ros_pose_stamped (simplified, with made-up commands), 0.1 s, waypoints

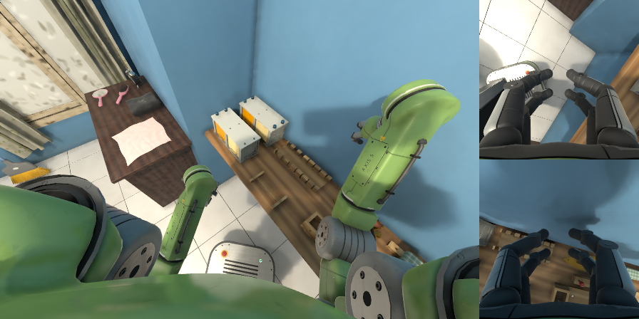R 500 -349 1156, 47 -36 -81, -46 -88 12, 30, tips 18 -23 147, 18 23 147, -18 23 147, -18 -23 147. L 334 191 884, 22 12 -97, 94 -27 18, 20, tips 19 18 147, 18 -18 147, -18 -18 147, -18 18 146. Base. Camera 100 11 1547, 54 9 -84, 17 -99 0
right_pose: {position: {x: 0.5002, y: -0.3488, z: 1.1555}, orientation: {x: 0.928, y: -0.207, z: 0.282, w: 0.129}}
right_gripper: {position: 0.0301}
right_thumb: {thumb_x: 0.0184, thumb_y: -0.0233, thumb_z: 0.1470}
right_index: {index_x: 0.0184, index_y: 0.0229, index_z: 0.1468}
right_middle: {middle_x: -0.0184, middle_y: 0.0229, middle_z: 0.1465}
right_ring: {ring_x: -0.0184, ring_y: -0.0231, ring_z: 0.1467}
left_pose: {position: {x: 0.3339, y: 0.1905, z: 0.8843}, orientation: {x: 0.787, y: 0.603, z: 0.127, w: 0.018}}
left_gripper: {position: 0.0204}
left_thumb: {thumb_x: 0.0188, thumb_y: 0.0183, thumb_z: 0.1469}
left_index: {index_x: 0.0184, index_y: -0.0180, index_z: 0.1469}
left_middle: {middle_x: -0.0184, middle_y: -0.0179, middle_z: 0.1465}
left_ring: {ring_x: -0.0184, ring_y: 0.0178, ring_z: 0.1463}
base: {forward: 0.0000, left: 0.0000, turn_left: 0.000}

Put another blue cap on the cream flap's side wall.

right_pose: {position: {x: 0.4789, y: -0.3707, z: 1.1533}, orientation: {x: 0.924, y: -0.232, z: 0.271, w: 0.137}}
right_gripper: {position: 0.0303}
right_thumb: {thumb_x: 0.0184, thumb_y: -0.0225, thumb_z: 0.1470}
right_index: {index_x: 0.0184, index_y: 0.0220, index_z: 0.1467}
right_middle: {middle_x: -0.0184, middle_y: 0.0230, middle_z: 0.1465}
right_ring: {ring_x: -0.0184, ring_y: -0.0235, ring_z: 0.1466}
left_pose: {position: {x: 0.3344, y: 0.1914, z: 0.8839}, orientation: {x: 0.787, y: 0.603, z: 0.128, w: 0.019}}
left_gripper: {position: 0.0208}
left_index: {index_x: 0.0184, index_y: -0.0188, index_z: 0.1463}
left_middle: {middle_x: -0.0184, middle_y: -0.0178, middle_z: 0.1466}
left_ring: {ring_x: -0.0184, ring_y: 0.0172, ring_z: 0.1458}
base: {forward: -0.0002, left: 0.0000, turn_left: 0.000}
